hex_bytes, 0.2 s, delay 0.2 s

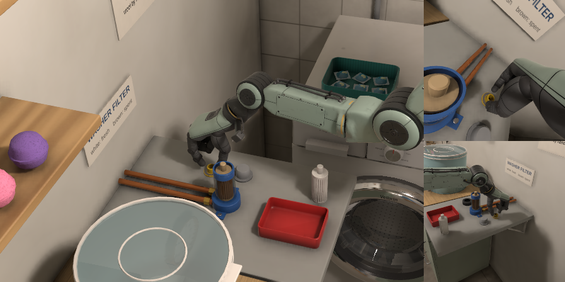R -98 1164 1289, 0 100 0, -93 0 37, 13, tips 19 33 148, 20 78 150, 8 52 89, -13 48 79. Base. Camera 1198, -5 65 76, 100 8 0

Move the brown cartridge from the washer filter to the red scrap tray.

80C7FC5CA800800800E7E7FC805800800800800800800800800800800800800800
